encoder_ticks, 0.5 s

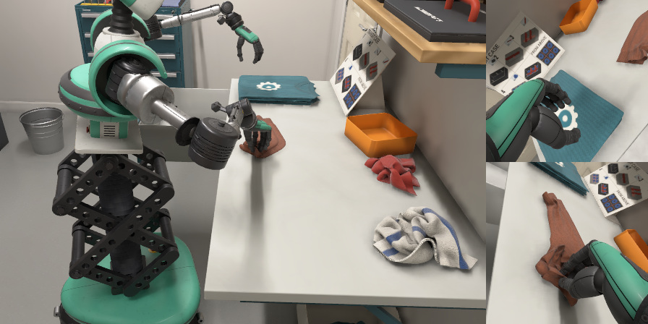R joints 75 59 -89 126 43 -47 40, 440 -77 824, 6 6 -100, 77 64 8, 0, tips 15 39 124, 21 55 126, 2 54 125, -13 48 122, -28 50 110. L joints 72 71 -50 82 98 -71 -32, 563 404 974, 0 0 -100, -79 61 0, 45, tips 15 -16 124, 21 -77 125, 4 -77 125, -12 -77 121, -28 -80 109. Torso joints 221. Base. Camera 30 -1280 1520, 25 82 -51, 96 -28 2
2896,2720,1041,3481,2542,1519,2505,0,15,39,124,21,55,126,2,54,125,-13,48,122,-28,50,110,2868,2850,1477,2978,3163,1241,1685,45,15,-16,124,21,-77,125,4,-77,125,-12,-77,121,-28,-80,109,221,0,0,2048

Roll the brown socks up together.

3072,2510,1061,3268,2903,1273,2304,0,22,83,98,19,27,112,4,41,119,-13,47,122,-27,50,110,2868,2850,1477,2977,3163,1241,1685,46,15,-17,125,21,-78,125,4,-78,125,-12,-77,121,-27,-80,109,221,0,0,2048
